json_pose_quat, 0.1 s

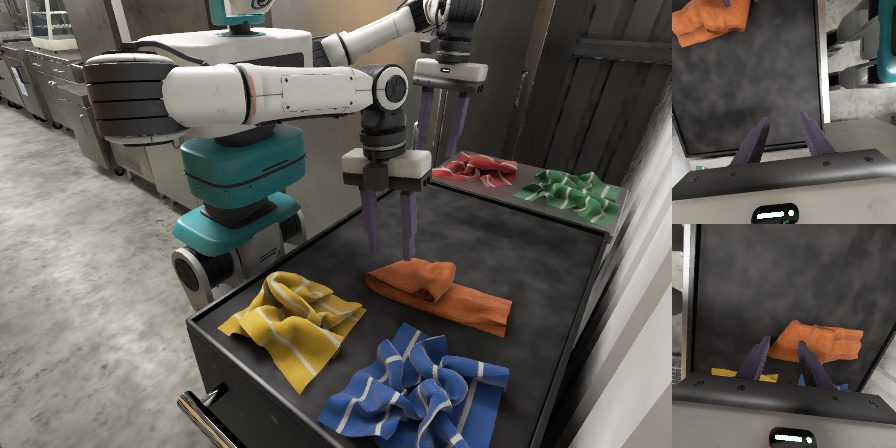R 490 -75 1016, 16 1 -99, 98 11 16, 51. L 435 185 1107, 0 -9 -100, -100 0 0, 57. Base. Camera 732 -537 1382, -52 67 -53, 79 62 0
{"right": {"position": [0.490, -0.075, 1.016], "rotation": [0.057, 0.664, 0.743, 0.055], "gripper": 0.051}, "left": {"position": [0.435, 0.185, 1.107], "rotation": [0.032, 0.706, -0.707, 0.030], "gripper": 0.057}, "base": [0.000, 0.000, 0.000]}

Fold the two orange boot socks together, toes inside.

{"right": {"position": [0.491, -0.076, 1.005]}}
